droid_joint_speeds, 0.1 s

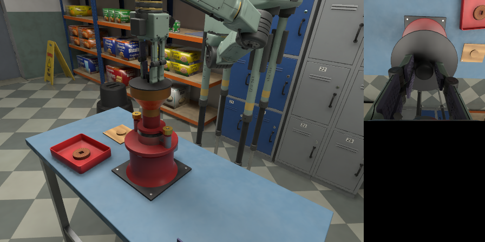R joints -51 114 74 75 70 111 149, 759 96 332, 0 0 -100, 1 -100 0, 34. Torso joints 607. Camera 1177 531 512, -70 -54 -47, -63 78 5

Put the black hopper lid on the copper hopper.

[0.03, 0.04, -0.01, -0.07, -0.01, 0.05, 0.02, 0.38, 0.000]
